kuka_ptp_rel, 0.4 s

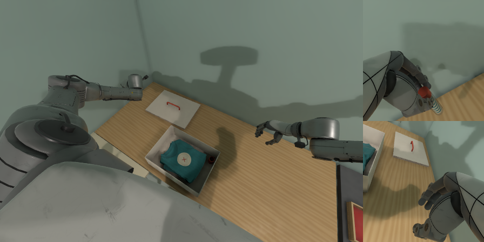R joints 85 55 -128 101 39 3 52, 605 -172 200, -9 5 -99, 50 86 0, 37, tips 14 24 134, 25 78 135, 6 78 135, -11 78 132. L joints 34 66 -69 72 25 -65 131, 614 698 142, 17 17 -97, -9 -98 -19, 17, tips 15 -32 134, 25 -64 136, 7 -66 136, -11 -60 131. Torso joints 904. Base. Head 28 54. Camera 121 36 812, 51 27 -81, 47 -88 0

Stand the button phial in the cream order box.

R: PTP_REL {A1 0.03, A2 -0.06, A3 -0.04, A4 -0.05, A5 0.03, A6 0.03, A7 0.02}
R: GRIP(37.9)
L: PTP_REL {A1 -0.60, A2 5.79, A3 -0.35, A4 14.71, A5 -2.00, A6 -4.61, A7 1.81}
L: GRIP(2.0)
L: SET_thumb({thumb_x 0.1, thumb_y -2.5, thumb_z -0.8})
L: SET_index({index_x -0.4, index_y 1.1, index_z -0.9})
L: SET_middle({middle_x 0.1, middle_y 0.9, middle_z -0.9})
